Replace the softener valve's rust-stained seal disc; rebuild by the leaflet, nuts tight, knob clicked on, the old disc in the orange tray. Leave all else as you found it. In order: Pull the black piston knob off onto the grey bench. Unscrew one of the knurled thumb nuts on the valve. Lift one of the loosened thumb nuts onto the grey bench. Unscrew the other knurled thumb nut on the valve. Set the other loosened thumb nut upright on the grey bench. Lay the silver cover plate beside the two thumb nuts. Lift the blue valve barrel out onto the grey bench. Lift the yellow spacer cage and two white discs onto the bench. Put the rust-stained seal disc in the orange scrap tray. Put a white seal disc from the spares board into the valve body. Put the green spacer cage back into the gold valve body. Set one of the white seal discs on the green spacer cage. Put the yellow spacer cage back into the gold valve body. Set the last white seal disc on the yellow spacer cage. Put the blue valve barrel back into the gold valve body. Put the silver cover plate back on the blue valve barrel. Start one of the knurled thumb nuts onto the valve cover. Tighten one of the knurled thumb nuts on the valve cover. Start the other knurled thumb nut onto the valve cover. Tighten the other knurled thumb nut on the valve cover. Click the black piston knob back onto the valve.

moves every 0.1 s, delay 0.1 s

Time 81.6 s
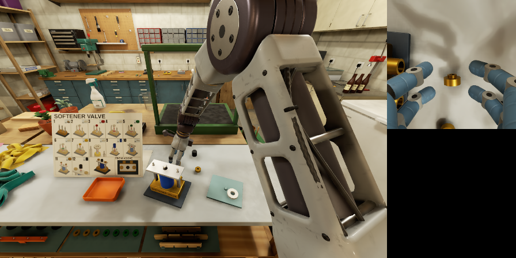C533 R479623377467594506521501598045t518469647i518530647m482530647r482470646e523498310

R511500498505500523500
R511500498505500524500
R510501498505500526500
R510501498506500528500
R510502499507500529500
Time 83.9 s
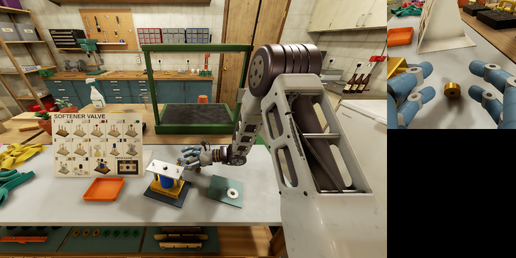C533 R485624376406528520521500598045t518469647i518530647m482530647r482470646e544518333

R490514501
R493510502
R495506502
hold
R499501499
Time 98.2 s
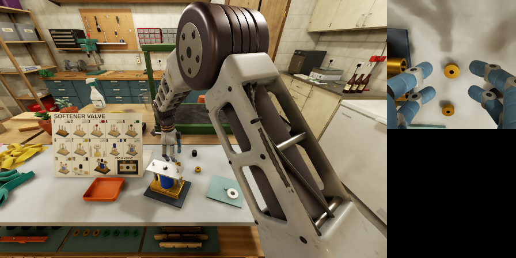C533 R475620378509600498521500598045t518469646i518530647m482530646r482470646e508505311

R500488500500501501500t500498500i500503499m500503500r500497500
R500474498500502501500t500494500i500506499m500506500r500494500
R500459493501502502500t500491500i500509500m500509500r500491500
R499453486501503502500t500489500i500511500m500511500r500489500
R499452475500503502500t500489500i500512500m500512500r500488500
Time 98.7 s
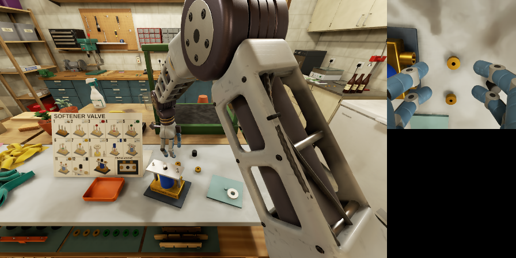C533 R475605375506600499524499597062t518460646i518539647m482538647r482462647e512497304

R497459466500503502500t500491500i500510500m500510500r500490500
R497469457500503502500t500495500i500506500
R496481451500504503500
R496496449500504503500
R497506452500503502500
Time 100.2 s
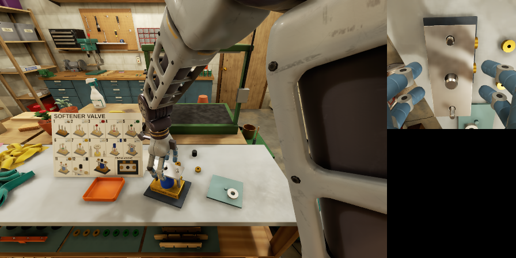C533 R473604343500600500532500595067t518459647i518542647m482542647r482458647e517484284

Rt500502500i500497500m500496500r500504500
Rt500506499i500489499m500489499r500511499
R500500500t500511498i500483497m500483497r500516497
Rt500515497i500478495m500478495r500521495
hold
hold
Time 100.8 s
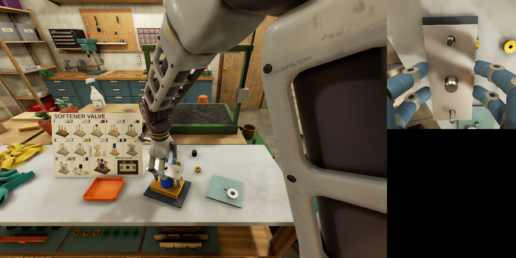C533 R473604343500600500532500595053t518466646i518534646m482534646r482466646e517484284

Ri500481496
Rm500481496
hold
R500499500
R500492500
R501484501
R502477503
R506475509
R515477523
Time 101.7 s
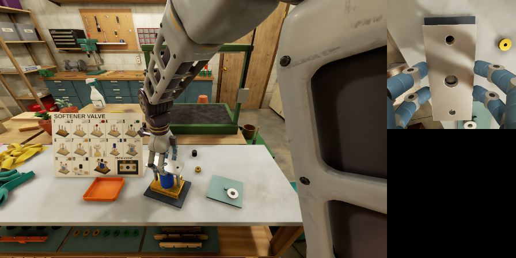C533 R474596344500600500532500595053t518466646i518534646m482534646r482465646e520482281

R524486536
R529501543
R529515544
R526530539
R521541532
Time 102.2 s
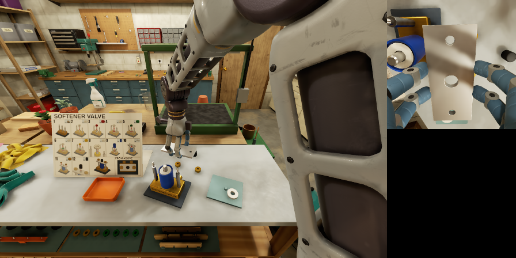C533 R487599365500600499532501595053t518466646i518534646m482534646r482465646e523487293

R516549523
R511553516
R506553509
R503549504
R501536501
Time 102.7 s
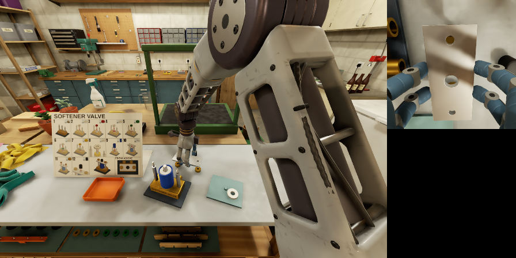C533 R492625373500600499532501595053t518466646i518534646m482534646r482465646e519498310

R500523500
R500510500
R500504500
R500500500
hold
Rt500510498i500487497m500486497r500515497
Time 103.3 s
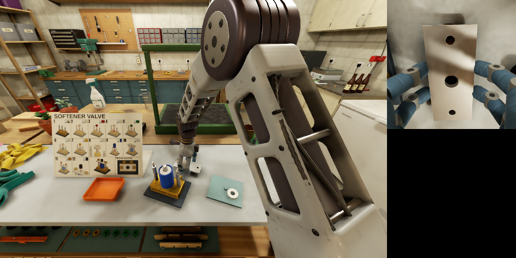C533 R492632373500600500532500595055t518464646i518535646m482535646r482464646e518501313

R500501500t500503499i500495499m500495499r500505499
Rt500499500i500501500m500501500r500499500
R500502500
R500500500t500499500
R500492500i500501500m500501500r500499500
R500482500t500497500i500503500m500503500r500497500
R499467499t500494500i500507500m500507500r500493500
R498456497t500495500i500506500m500506500r500495500
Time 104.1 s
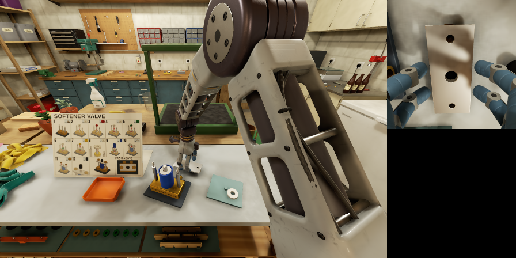C533 R492625372500600500532500595062t518461646i518539646m482539646r482461646e519498309

R495448494
R493448490i500501500
R489450483
R485454477
R479463469
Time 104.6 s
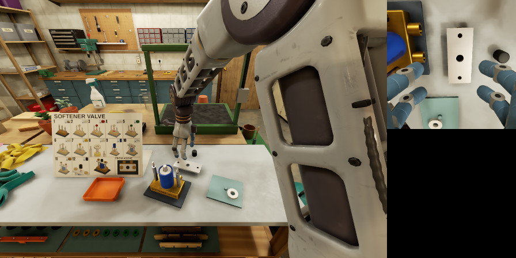C533 R488598366500600500532500595068t518458646i518542646m482542646r482458646e523487293

R475473463
R471486458
R472499458
R477511466
R485519477
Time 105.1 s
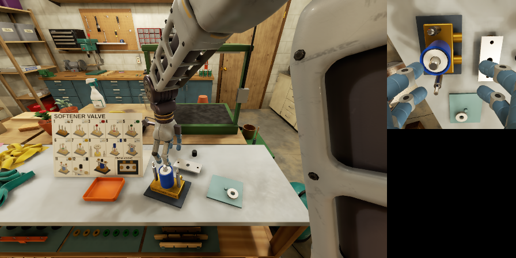C533 R474593346501600501532499595068t518458646i518542646m482542646r482458646e521482280

R492524488
R498523496
R500515500
hold
hold
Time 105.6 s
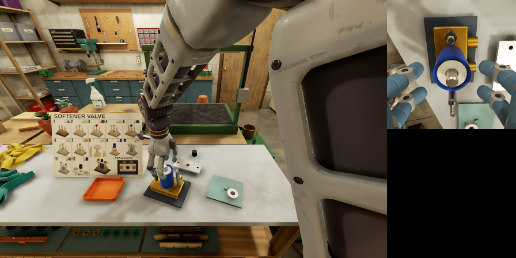C533 R473602343500600500532500595068t518458646i518542646m482542646r482458646e518483282

hold
R500514501t500504500i500496500m500496500r500504500
R500525501t500507500i500493500m500493500r500507500
R500521500t500510500i500490500m500490500r500510500
Rt500511500i500489500m500489500r500511500
Rt500507500r500507500
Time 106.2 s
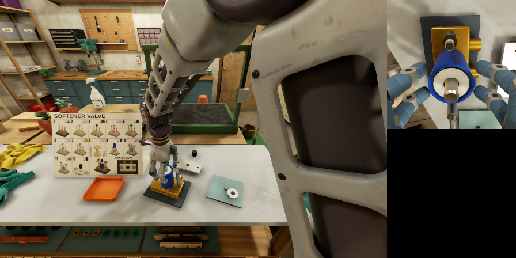C533 R473609343500600500532500595052t518466646i518535646m482535646r482466646e516485286

Ri500494499m500494499r500506499
R500500500t500508498i500487497m500488497r500512497
Rt500514497i500481495m500481495r500519495
Rt500514496
hold
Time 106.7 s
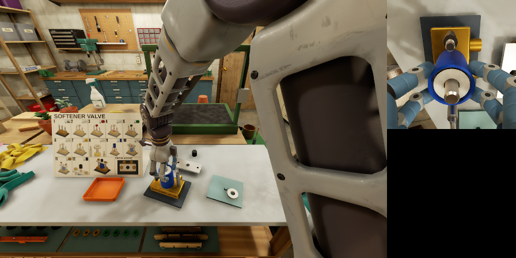C533 R472609343500600500532500595039t519473646i518528646m482527646r482473646e516485286

Rt500512496i500483495
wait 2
R500499500
R500495500
R500490500
R500482500
R500473501
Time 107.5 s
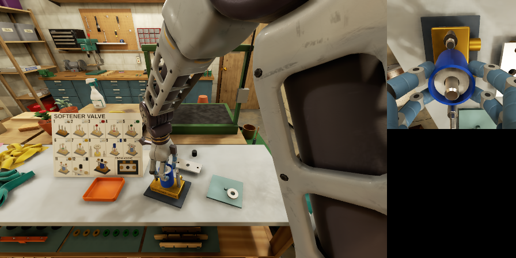C533 R473606343500600500532500595039t519473646i518528646m482527646r482473646e517484284

R499461501
R500453500
R499451499
R498456498
R489466492
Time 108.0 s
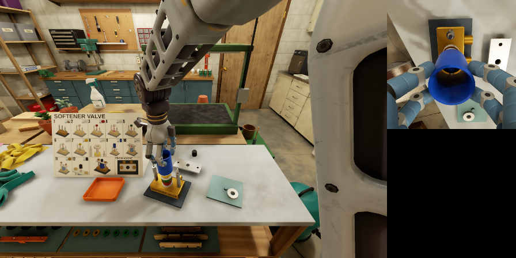C533 R472584343500600500532500595039t519473646i518528646m482527646r482473646e524479275

R478477485
R467492477
R462506472
R462520472
R466531475
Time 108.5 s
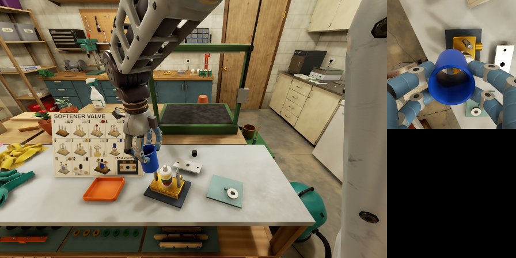C533 R458579332501600500532499595039t519473646i518528646m482527646r482473646e518480272

R472541480
R478546484
R485550489
R490551492
R494550495
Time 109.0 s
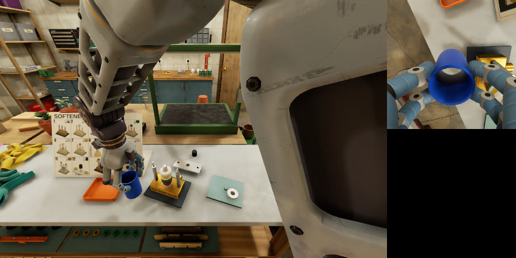C533 R446602324501600500532500595039t519473646i518528646m482527646r482473646e505486277

R497545497500500501500
R499533500
R500521500
R500510500
hold
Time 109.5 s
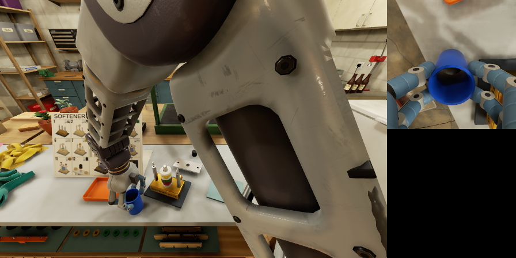C533 R445620323500600500532500595039t519473646i518528646m482527646r482473646e498491282

hold
R500501500t499508498i501487497m501487497r501512497
Rt500503499i500495499m500496499r500504499
Rt500499500i500501500m500501500r500499500
hold
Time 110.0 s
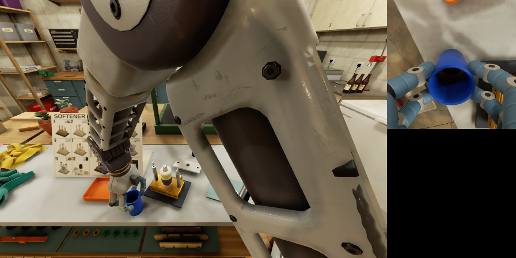C533 R444620323500600500532500595043t519471646i518530646m482529646r482471646e498492282

hold
R500499500t500499500i500501500m500501500r500499500
R500491500t500497500i500503500m500503500r500497500
R500483500t500492500i500507500m500507500r500492500
R500476500t499490500i500509500m500510500r500489500
R500476500t499493501i500507501m500507501r500492501
R500484500r500496501
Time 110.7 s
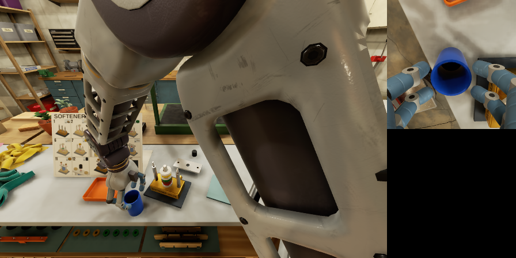C533 R444613323500600500532500595059t519462646i518537646m482537646r482463646e502488279

Ri500501500
hold
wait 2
Rt500495501i500505501m500505501r500495501
Rt500484502i500516502m500516502r500484502
Rt500473501i500527501m500527501r500473501
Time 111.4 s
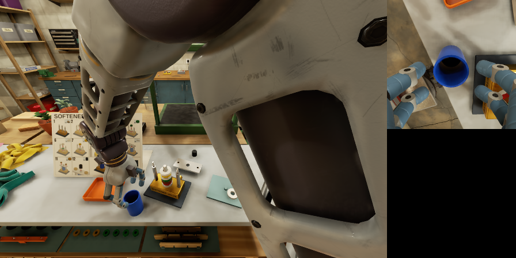C533 R444610323500600500532500595068t518458648i518542647m482542648r482458647e502488279

Rt500475499i500529499m500529499r500472499
Rr500480497
Rt500491498m500509498
Rr500497499
Rr500499500
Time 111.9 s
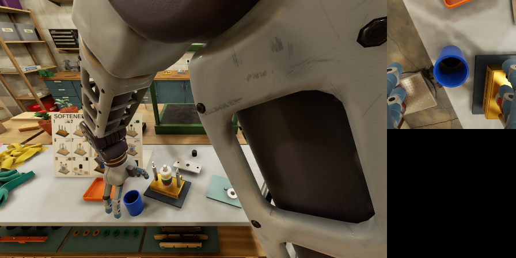C533 R444610323500600500532500595126t518428647i518573647m482573647r482427646e502488279

hold
R500498500t500505500i500499500m500499500r500502500
R501489501t500508500i500495500m500495500r500506500
R502478502t500510500i500492500m500492500r500509500
R505471504t500510500i500490500m500490500r500510500
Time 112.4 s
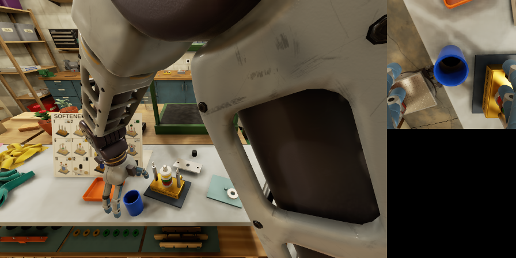C533 R445607323500600500532500595121t518433647i518570647m482570647r482430647e504486277

R509471506t500508500i500490500m500490500r500510500
R514474509t500506500i500490500m500490500r500510500
R518478513t500504500i500490500m500490500r500511500
R522483516t500505500i500490500m500490500r500511500
R524489517t500506500i500490500m500490500r500511500
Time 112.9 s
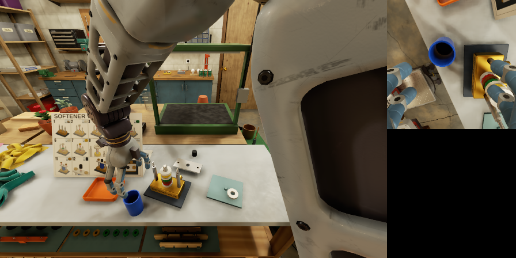C533 R451594328500600500532500595094t518444647i518554647m482554647r482447647e513482275

R525495518t500507500i500490497m500490497r500511495
R526500519t500507500i500489493m500490493r500512490
R526504519t500508499i500489489m500490489r500511487
R526507519t500508495i500490486m500490486r500504493
R524512518t500508492i500496493m500496493r500504493
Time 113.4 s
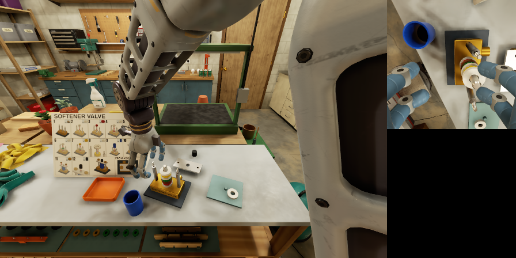C533 R465593337500600500532500595065t518455646i518536638m482537638r482465636e519481278

R521517515t500508489i500497495m500496495
R514523510t500505494i500499498
R507528504t500503495
R502531501t500503496
R500532500t500503495m500500499
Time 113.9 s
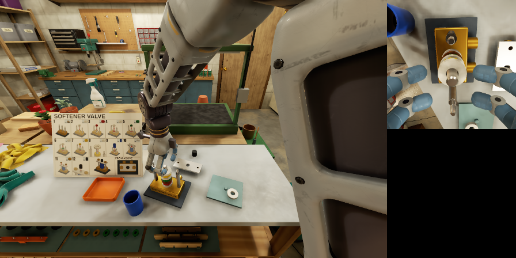C533 R472604343500600500532500595051t518465635i518532631m482532631r482468631e517484284

R500529500t500502501i500496499m500496498r500504499
R500524500t500499502i500500499m500500499r500500499
R500514500t500501500i500499500m500499500r500501500
R500505500t500501497i500502500m500502501r500498500
hold
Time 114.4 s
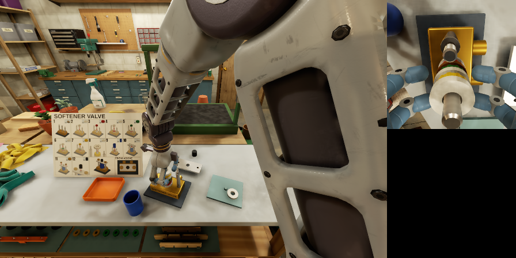C533 R472616343500600500532500595047t518467633i518530630m482530630r482469630e513488289

R500500500
Rt500501499i500498500m500498500r500502500
R500501500t500504500i500495501m500495500r500505501
Rt500504500i500495500r500505500
R500501500t500504500i500495500m500495500r500505500
Rt500505500i500495500m500495500r500505500
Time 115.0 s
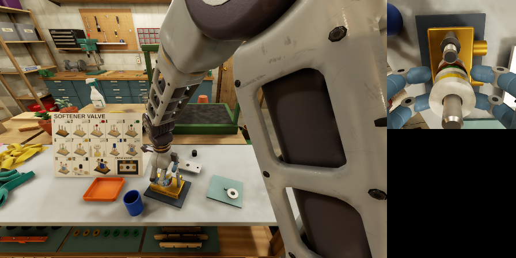C533 R473616343500600500532500595040t518472631i518527631m482527631r482473631e513488289

Ri500495500m500495500r500505500
Rt500503500i500495500m500495500r500505500
Rt500503500i500495500m500495500r500505500
Rt500503500i500495500m500495500r500505500
Rt500503500i500501500m500500499r500499500
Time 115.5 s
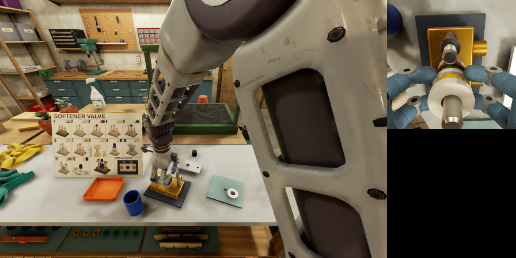C533 R473616343500600500532500595028t518477631i518521631m482521631r482479631e513488289

Rt500500499i500497499m500497499r500503499
Rt500502498i500493497m500494497r500506497
R500500500t500503497i500491496m500491496r500509496
R500496500
R500490500m500493497r500507497
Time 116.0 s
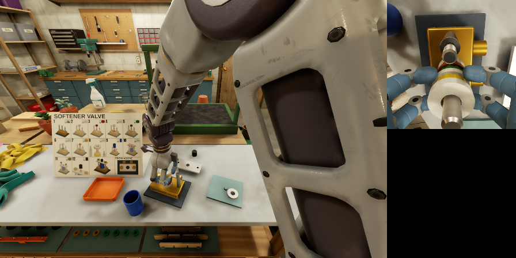C533 R473616343500600500532500595026t518478630i518520630m482519630r482480630e513487289

R500484500t500503499
R499479500m500494498
R499471500
R500466500
R500468502
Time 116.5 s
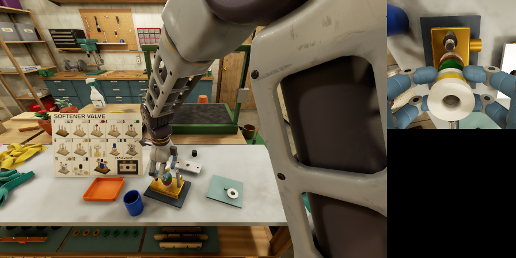C533 R472605343500600500532500595026t518478630i518520630m482519630r482480630e518483283

R499474507
R499483518
R499491528
R499501537
R499507541
